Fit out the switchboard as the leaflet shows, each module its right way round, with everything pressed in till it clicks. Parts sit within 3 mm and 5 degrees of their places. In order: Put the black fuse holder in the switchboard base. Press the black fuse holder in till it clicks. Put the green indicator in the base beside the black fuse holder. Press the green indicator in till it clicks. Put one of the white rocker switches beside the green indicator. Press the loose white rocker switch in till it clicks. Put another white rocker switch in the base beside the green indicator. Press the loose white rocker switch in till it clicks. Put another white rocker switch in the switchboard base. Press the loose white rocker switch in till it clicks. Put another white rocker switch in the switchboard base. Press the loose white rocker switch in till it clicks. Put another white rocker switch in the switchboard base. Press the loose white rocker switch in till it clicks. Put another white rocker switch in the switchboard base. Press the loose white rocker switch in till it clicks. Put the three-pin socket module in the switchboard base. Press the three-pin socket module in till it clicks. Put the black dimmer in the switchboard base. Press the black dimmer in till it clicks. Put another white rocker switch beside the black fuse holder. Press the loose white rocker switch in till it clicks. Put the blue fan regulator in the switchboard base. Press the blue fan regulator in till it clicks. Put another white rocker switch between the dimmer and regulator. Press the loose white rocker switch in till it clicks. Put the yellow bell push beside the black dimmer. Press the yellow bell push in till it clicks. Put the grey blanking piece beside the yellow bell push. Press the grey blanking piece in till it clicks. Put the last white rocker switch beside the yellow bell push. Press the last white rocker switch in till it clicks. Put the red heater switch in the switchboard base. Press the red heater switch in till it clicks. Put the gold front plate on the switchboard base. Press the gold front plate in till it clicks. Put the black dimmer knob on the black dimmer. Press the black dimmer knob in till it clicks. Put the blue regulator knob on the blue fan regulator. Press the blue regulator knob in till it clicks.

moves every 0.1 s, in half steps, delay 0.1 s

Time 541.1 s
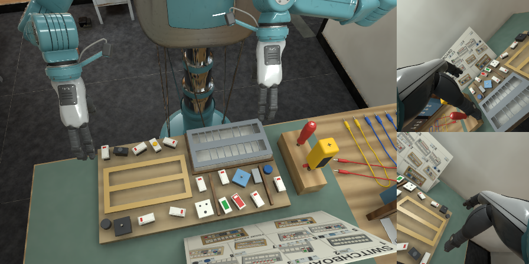C559 R438639333500600500510500400096t515488623i521606624m504606625e396623409 L536635357500600500490500600096t515512623i521394624m504394625e602602403

hold
L511502502
L530506503
L555510506
L576514508
L593516510
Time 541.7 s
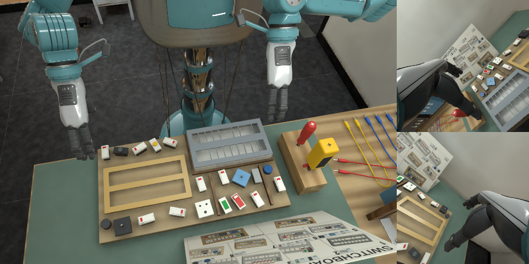C559 R438639333500600500510500400096t515488623i521606624m504606625e396623409 L544636357500600500490500600096t515512623i521394624m504394625e607602407

L604518512
L610520513
L611520511e563464590
L603518510
L592516509
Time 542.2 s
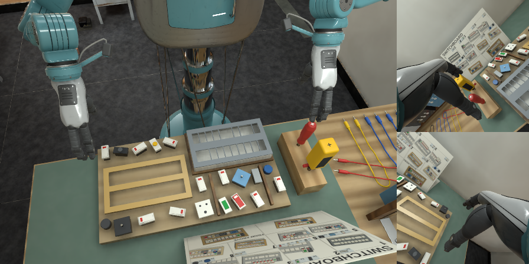C559 R438639333500600500510500400096t515488623i521606624m504606625e396624409 L571641360500600500490500600096t515512623i521394624m504394625e625597428

L573514507
L555510506
L532504503
L513502500
hold
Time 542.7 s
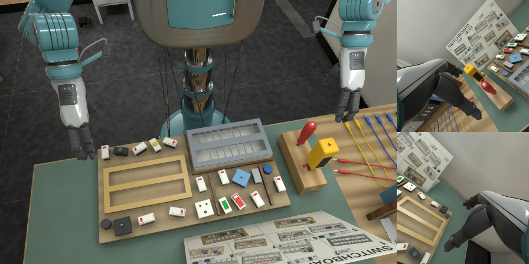C559 R438639333500600500510500400096t515488623i521606624m504606625e396624409 L586644362500600500490500600096t515512623i521394624m504394625e632591442

L500500500
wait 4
R500498500e499504496 Le502504499
Re500508493
Re501512492 Le502512499
Re500512490 Le502512499
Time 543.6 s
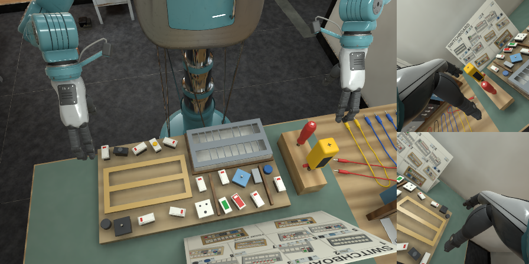C559 R438639333500600500510500400096t515488623i521606624m504606625e396624408 L586644362500600500490500600096t515512623i521394624m504394625e632592442

Re500514490 L500498500e502514499
Re500516487 Le502516499
Re501518484 Le503518498
Re500518483 Le502522496
Re501520482 Le502524496
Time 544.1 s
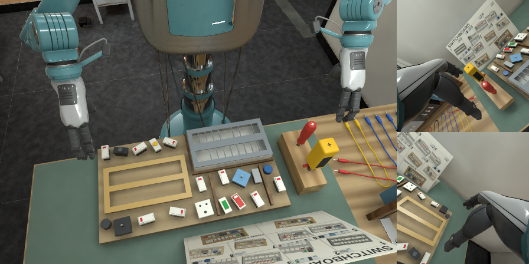C559 R438639333500600500510500400096t515488623i521606624m504606625e396628405 L586644362500600500490500600096t515512623i521394624m504394625e632596442

R500498500e503520480 L500498500e502524496
Re504522479 Le502526496
Re503522478 Le502528493
Re504524475 Le502530493
Re504524475 Le501532492
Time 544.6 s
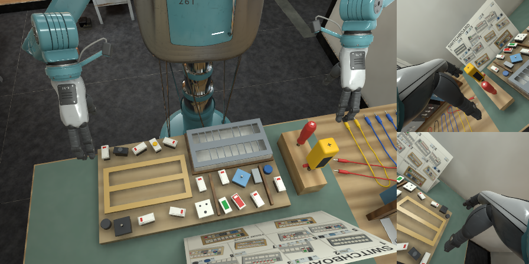C559 R438638333500600500510500400096t515488623i521606624m504606625e396634400 L586644362500600500490500600096t515512623i521394624m504394625e633602441

Re504522475 Le501532492
Re505522474 Le502532489
Re505522474 Le502532489
Re505520474 Le500532487
Re505520474 Le500532487
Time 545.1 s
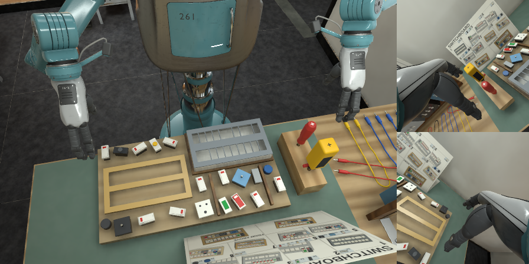C559 R438638333500600500510500400096t515488623i521606624m504606625e397640393 L586644362500600500490500600096t515512623i521394624m504394625e633611438

Re502516473 Le501532484
Re494510475 Le500534483
Re486502478 Le498536481
Re481496482 Le500534480
Re481494484 Le499534478
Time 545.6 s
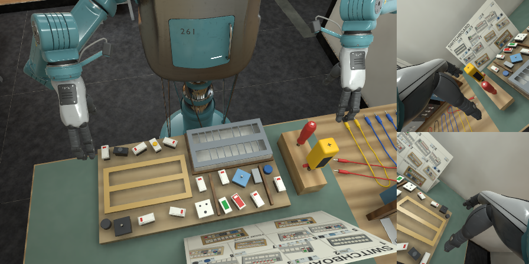C559 R438638333500600500510500400096t515488623i521606624m504606625e396643387 L586644362500600500490500600096t515512623i521394624m504394625e633619435

Re484494485 Le499532478
Re485496486 Le498532477
Re486496488 Le498532477
Re489496488 Le498530477
Re489498488 Le498528477
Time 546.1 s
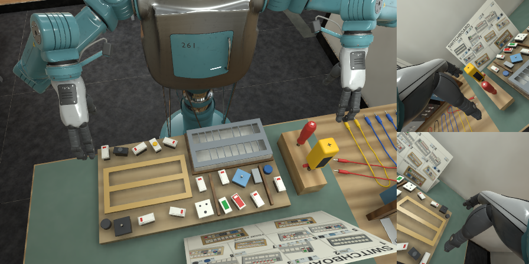C559 R438638333500600500510500400096t515488623i521606624m504606625e392642383 L586644362500600500490500600096t515512623i521394624m504394625e633628429

Re490500487 Le497530472
Re493502488 Le496534468
Re494502489 Le494532469
Re496500491 Le497526472
Re496502491 Le497524472
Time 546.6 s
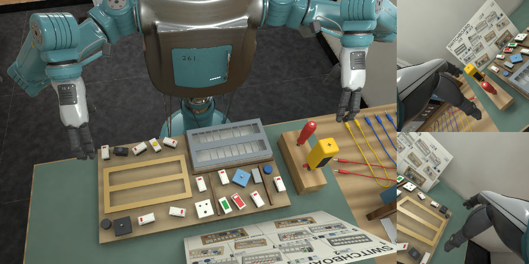C559 R438638333500600500510500400096t515488623i521606624m504606625e390642380 L586644362500600500490500600096t515512623i521394624m504394625e632636422

R500502500e497502492 Le495522474
Re496502495 L500502497e496518478
Re498500497 Le497514482
Re498502497 Le498514484
Re498502497 L500502500e498510487
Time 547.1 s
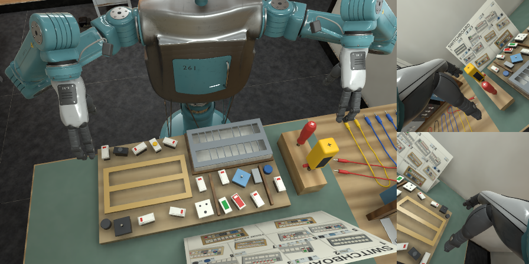C559 R438638334500600500510500400096t515488623i521606624m504606625e389642378 L586644362500600500490500600096t515512623i521394624m504394625e631641417

Le498508491
R500502500
R500502500e500502500 Le498504494
hold
hold
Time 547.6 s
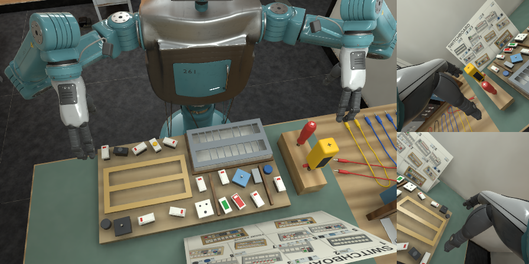C559 R438638334500600500510500400096t515488623i521606624m504606625e389642377 L586644362500600500490500600096t515512623i521394624m504394625e631643414

hold
hold
R500508503500488500500e487500512
R499516506500472500500t500502501i500498501m500497500e472504526
R498524511500456500500t500508501i500492501m500492500e460502543
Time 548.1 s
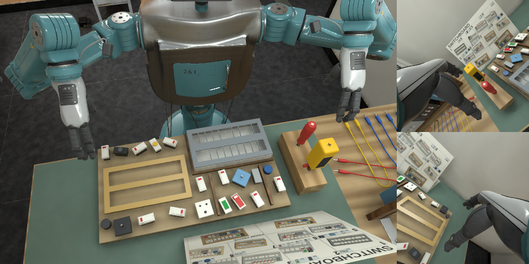C559 R439639334500600500513500401096t515488623i521606624m504606625e388642378 L586644362500600500490500600096t515512623i521394624m504394625e631644414

R498530514500444500500t500511501i500489501m500488500e461510544
R498534517500434500500t500512500i500487500m500488500e468526537
R498540517502428499500t500512500i500489500m500488500e476534528
R499542516502426499500t500512500i500489500m500488500
R499540518500426500500t500514500i500488500m500488500
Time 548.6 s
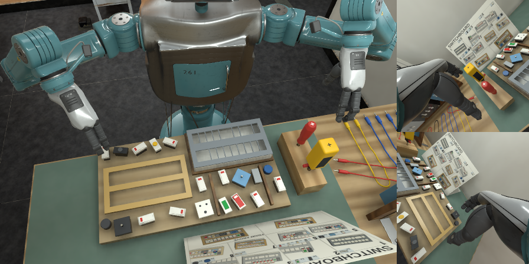C559 R438647337499600500560500420074t515502624i521590625m504592625e380647387 L586644362500600500490500600096t515512623i521394624m504394625e631644414

R499540518500428500500t500513500i500488500m500488500
R499540516500428500500t500511500i500488500m500488500
R499542516500426500500t500510500i500495500m500489500
R499542518500426500500t500502500i500495500m500495500
R499542518500426500500t500502500i500496500m500497500
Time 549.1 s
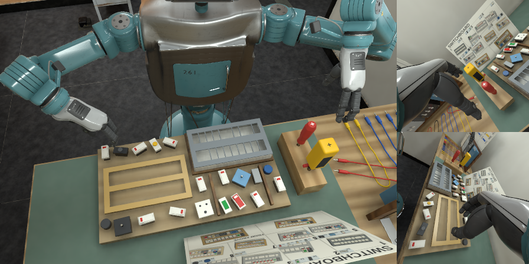C559 R438658342500600500597500474039t515520624i521573626m504573625e379653388 L586644362500600500490500600096t515512623i521394624m504394625e631644414

R498540517501426502500t500499500i500499500
R499540516501426502500t501509499i500494499m500496499e522514473
R499540516501426502500t500501500i500499500m500499500e517500480
R499540518500426500500t500506499i500495499m500498499e512488483
R499540518500426500500t499499500i500502500m500501500e511482484
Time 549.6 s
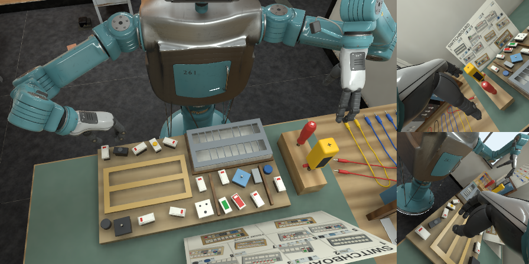C559 R438668346500600500592500540028t516525624i521568625m504569625e384657383 L586644361500600500490500600096t515512623i521394624m504394625e631644414

R498540517500426500500e514482482
R499540516500426500500e514482485
R499540518500428500500e514470485
R499540518500428500500e512460486
R499540516500434500500e512462489
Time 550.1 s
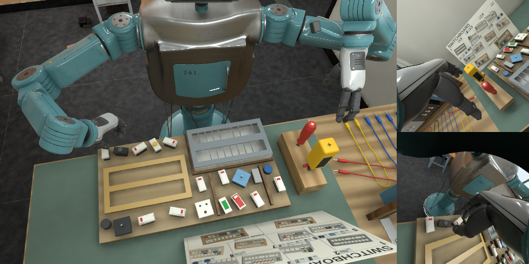C559 R437679351500600500548500588030t515525624i521570625m504569625e387652379 L586644362500600500490500600096t515512623i521394624m504394625e631644413

R500542513500442500500e513476488
R500544510498462501500e508484494
R499542506498482501500e502492499
R498524501e500496500
hold
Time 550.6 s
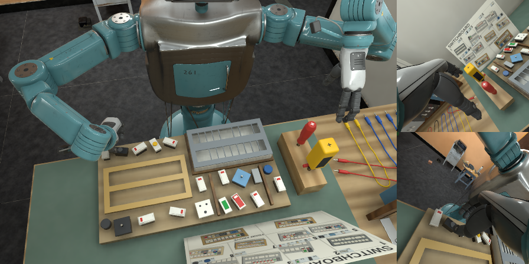C559 R437690354500600500507500600030t515525624i521570625m504569625e389646377 L586644362500600500490500600096t515512623i521394624m504394625e631644414

hold
R500500500
hold
R500510500
R502526499e502498499
R500538500e502496499
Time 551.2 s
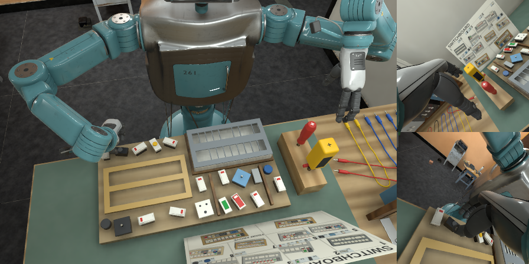C559 R437692354500600500507500600030t515525624i521570625m504569625e389646377 L586644362500600500490500600096t515512623i521394624m504394625e631644413

R500540500
R500532500t500504500i500496500m500496500
R500518500i500491500
R500506500i500494500m500496500
Rt500503500i500496500m500496500
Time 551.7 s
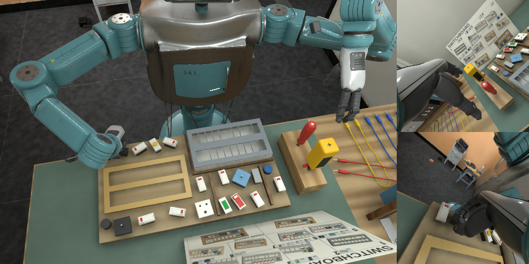C559 R437700354500600500507500600025t515527624i521567625m504567625e389647377 L586644362500600500490500600096t515512623i521394624m504394625e631644413

Rt500503500i500497500m500496500
Rt500499500i500501500m500499500
Rt501514496i499490497m500497499
R500496500t503531488i499480492m500491496
R500480500t505541479i499473487m501487494
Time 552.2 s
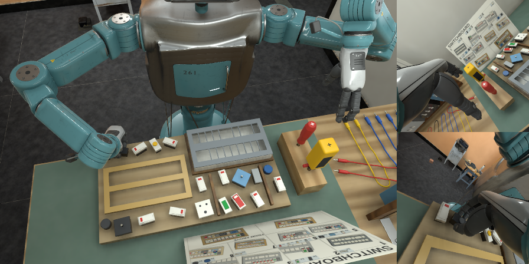C559 R437700354500600500507500600019t515529624i521563625m504564625e389647377 L586644362500600500490500600096t515512623i521394624m504394625e631644413

R502456499i499473487m501487494
R507430500500502500500i499472487m501485494
R520416500502508499500t505536482e511464494
R557430502500520500500t505534484i499474489m500486494e524462485
R592456503500530500500t504530487i499477491m500488495
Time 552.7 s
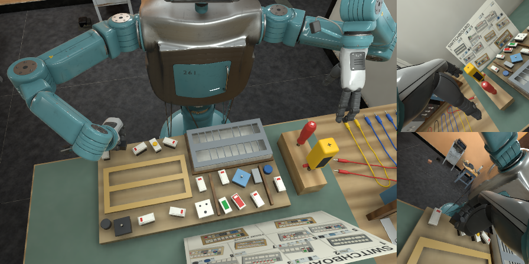C559 R439687354500600500509500600015t515533623i520562625m505563625e390642376 L586644362500600500490500600096t515512623i521394624m504394625e631644413

R614480505500536500500t504526489i499480492m499490495
R619494505502540499500t503522492i499483494m500491497e549490466
R622502506502540499500t502519494i502485495m500493498e549492468
R622502506502540499500t501517494i501486495m500494498e554488469
R624500505499542498500t501517494
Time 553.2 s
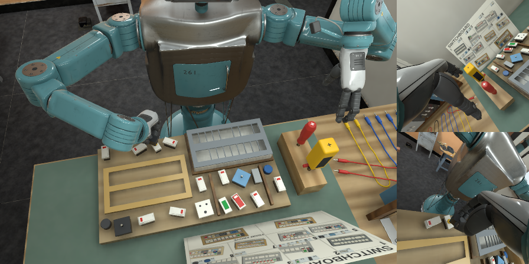C559 R466681355499600500540500592016t516531624i520562625m504562625e402638368 L586644362500600500490500600096t515512623i521394624m504394625e631644413

R622500503499542498500t501516495i500488496
R621502504500542497500t501519494i499487495e562488476
R621502504500540497500t502523492i499484494m501493497e564486479
R624502505499540498500t502524491e570482483
R624500505499542498500t503526491i499483494m501491497e575478486
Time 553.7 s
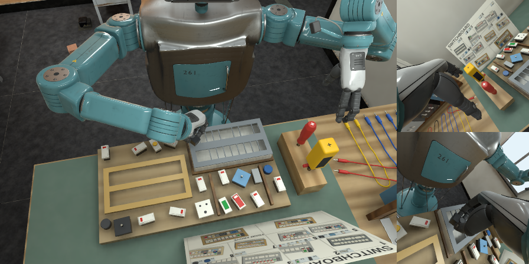C559 R498681356499600501570500572016t515530624i521561625m504562625e418634361 L586644361500600500490500600096t515512623i521394624m504394625e631644413

R624500505499542498500e580480490
R622502503498540497500e584480495
R624500505498540497500t502524491m500491496e591474501
R621502504499540498500t502521493i500485495m500492497e590470510
R611508504499538498500t502519494i500486495m500493497
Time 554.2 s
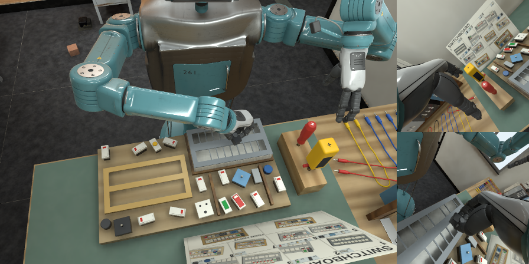C559 R530681357499600501591501542016t515531624i520562625m504562625e440628359 L586644362500600500490500600096t515512623i521394624m504394625e631644414

R594514502499532498500t502517495i500487496
R561524501498522497500t501516495i499488496m500494497
R530530500t501515495i499489496
R509524498i499490497m500495498
hold
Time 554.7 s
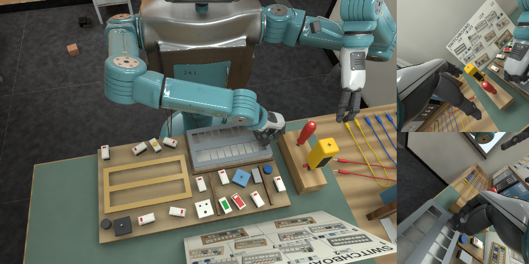C559 R550685358500600500598500520016t515530624i521561625m504562625e457626361 L586644362500600500490500600096t515512623i521394624m504394625e631644413

Rt502519494i500488496m501494498
Rt502521493i500486495
hold
R499504498500502500500m500493497
R502510499503502500500
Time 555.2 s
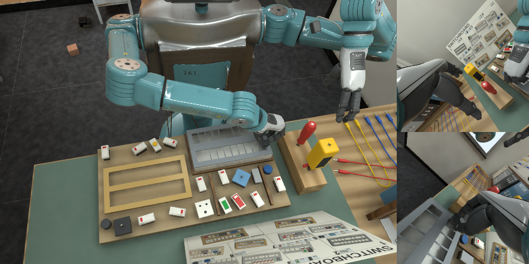C559 R550686358500600500598500520016t515530624i521561626m505562625e457627361 L586644362500600500490500600096t515512623i521394624m504394625e631644413

R502512499
R500514500503500500500e501518494
R500514500e498520494
R500514500e500524493
R499514498
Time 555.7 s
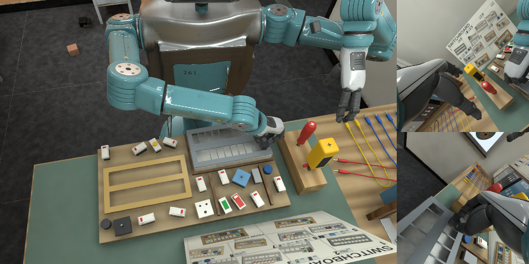C559 R550690358500600502598500519016t515530624i522561626m504562625e457630360 L586644362500600500490500600096t515512623i521394624m504394625e631644413

R499518498
R500516500
hold
hold
hold
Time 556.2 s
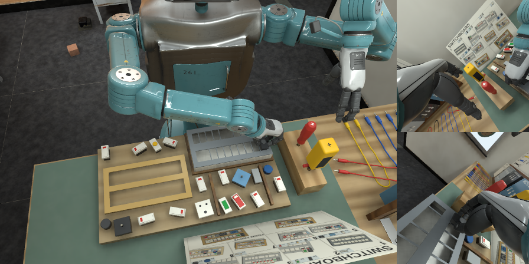C559 R550692358500600502598500519016t515530624i522561625m504562625e457633359 L586644362500600500490500600096t515512623i521394624m504394625e631644413

hold
Rt502516495i499489496m500495498
Rt501505499i500496499m500498499
Rt500499500i500501500m500501500
Rt500499500i500501500m500501500
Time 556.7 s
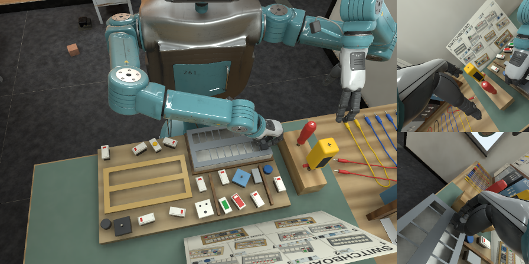C559 R550693358500600502598500519017t515530624i521561625m504562625e457633359 L586644362500600500490500600096t515512623i521394624m504394625e631644413

Rt500499500i500502500m500502500
Rt500498500i500502500m500502500
Rt500497500i500503500m500503500
hold
Rt500499500i500503500m500502500
hold
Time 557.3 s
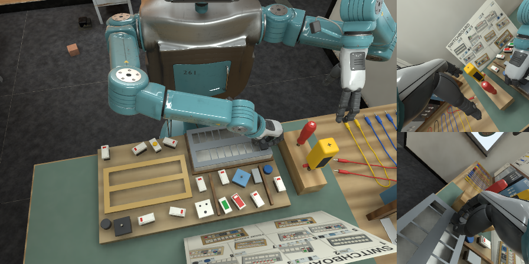C559 R550693358500600502598500519025t515526624i522565626m504566625e457633359 L586644362500600500490500600096t515512623i521394624m504394625e631644413

R500496500m500501500
R498482501497500500500
R498468501497504500500t500503500i499497500m500497500
R498470501497518500500t501505499i499496499m500499500
R500482500498534501500t502517495i499488496m500495498
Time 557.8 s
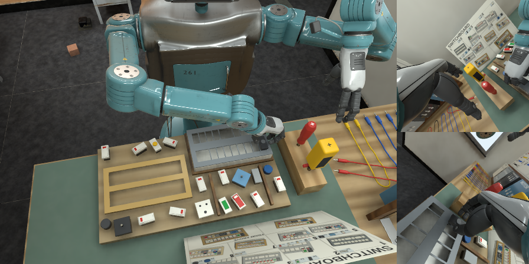C559 R550689358500600500599500517024t515527624i521566626m504566625e457631360 L586644362500600500490500600096t515512623i521394624m504394625e631644413

R500494500500552500500t500502500i500498500m500499500
R502498499500566500500t501511497i500492498m500496499e517418540
R500500500500572500500t499493503i501505502m500500501e523430540
R501502502500574500500e527456532
R503502500502574499500t499493502e527482520
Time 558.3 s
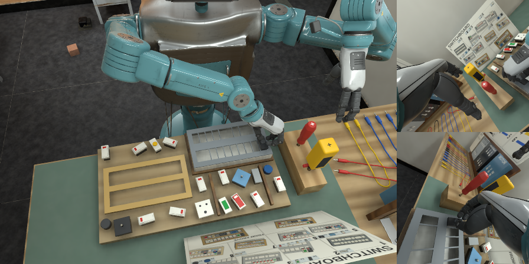C559 R550687358499600500594501465011t516535623i521560624m504563625e459614367 L586644362500600500490500600096t515512623i521394624m504394625e631644414

R504500499502580499500e532508506
R504500499500594500500e542534496
R503502498499600498500e551554492
R502504499499592498500e556560495
R500504500500570500500e549554498
